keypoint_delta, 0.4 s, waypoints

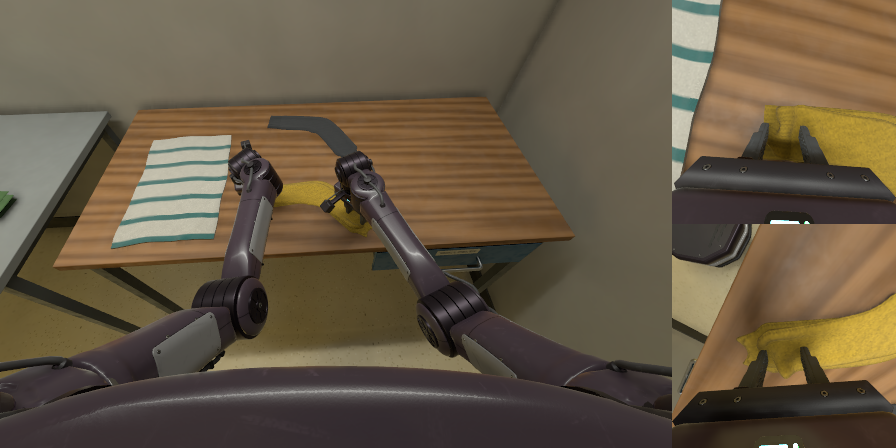R 59 654 470, 10 99 10, -70 0 71, 46. L -223 654 551, -7 92 38, 98 0 18, 43. Base. Head 0 56. Camera 1477, 0 83 56, 100 0 0

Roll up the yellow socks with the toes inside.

R500478500497501503503501496 L500441500501500499501499499 B500500500 E501500
